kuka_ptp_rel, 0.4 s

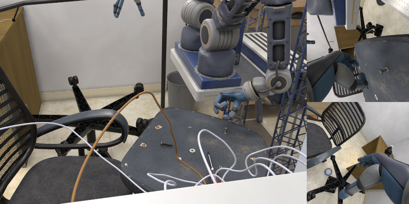R joints -19 -14 10 132 -29 32 50, 521 8 952, 0 0 -100, 100 0 0, 81, tips 13 -10 103, 18 89 104, 3 90 105, -11 90 102. L joints 94 35 -9 135 -129 -63 -49, 281 410 717, 60 27 -75, -41 91 0, 12, tips 14 -22 90, 14 -57 91, 5 -36 62, -8 -34 55. Torso joints 360. Camera 650 1224 1289, -16 -84 -51, -98 18 1

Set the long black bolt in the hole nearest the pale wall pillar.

L: PTP_REL {A1 -25.82, A2 -2.81, A3 -1.36, A4 -8.42, A5 -15.40, A6 2.23, A7 36.80}
L: GRIP(9.9)
L: SET_index({index_x 0.3, index_y 1.1, index_z 0.4})
